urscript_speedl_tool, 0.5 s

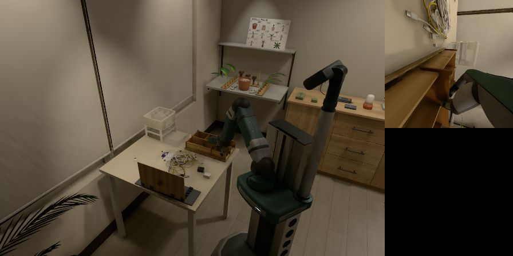R 170 1069 1605, 31 64 70, -89 -8 46, 0, tips 16 39 124, 16 53 125, 6 45 63. Base. Camera 1151, 0 51 86, 100 0 0

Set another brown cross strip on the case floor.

speedl(in_tool([0.020, -0.002, 0.021, 0.00, 0.00, 0.00]), a=5)
rq_move(254)
set_thumb([0.000, 0.000, 0.000])
set_index([0.000, 0.000, 0.000])
set_middle([0.000, 0.000, 0.000])
set_base([0.000, 0.000, 0.000])
